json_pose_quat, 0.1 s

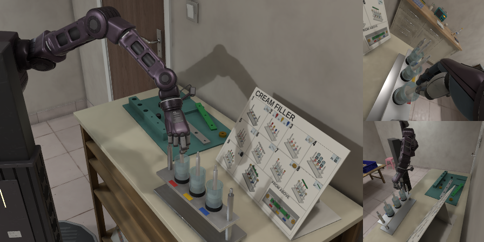R -295 -621 203, 0 0 -100, -97 -25 0, 4, tips 13 31 104, 20 45 106, 5 50 106, -8 35 49, -18 34 45. Base. Camera -1225 -563 862, 85 -5 -52, -7 -100 -1
{"arm": {"position": [-0.295, -0.621, 0.203], "rotation": [0.000, -0.792, 0.611, -0.003], "gripper": 0.004, "thumb": [0.013, 0.031, 0.104], "index": [0.020, 0.045, 0.106], "middle": [0.005, 0.050, 0.106], "ring": [-0.008, 0.035, 0.049], "little": [-0.018, 0.034, 0.045]}, "base": [0.000, 0.000, 0.000]}

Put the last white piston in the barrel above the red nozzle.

{"arm": {"position": [-0.294, -0.621, 0.196], "gripper": 0.000, "thumb": [0.013, 0.036, 0.103], "index": [0.020, 0.044, 0.106], "middle": [0.005, 0.045, 0.104]}}
